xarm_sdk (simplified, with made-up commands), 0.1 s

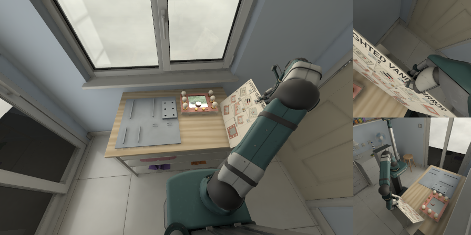R 504 -394 1007, 9 59 -80, -11 -79 -60, 0, tips 16 39 124, 26 51 125, 3 52 124. Base. Head -5 52. Camera 15 166 1528, 61 -6 -79, -9 -100 0
arm.set_servo_cartesian([503.8, -394.3, 1007.2, -143.2, -0.3, -8.2])
arm.set_gripper_position(0)
arm.move_thumb(16.1, 39.4, 123.7)
arm.move_index(26.2, 51.2, 124.9)
arm.move_middle(3.0, 51.6, 123.7)
base.move(0.0, 0.0, 0.0)
head.move(-5.1, 51.9)

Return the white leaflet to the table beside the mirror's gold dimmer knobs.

arm.set_servo_cartesian([504.0, -392.4, 1013.1, -143.2, -0.3, -8.2])
arm.move_thumb(19.2, 68.4, 109.3)
arm.move_index(19.9, 38.0, 118.8)
arm.move_middle(5.3, 40.4, 117.4)
base.move(-0.1, 0.0, 0.0)
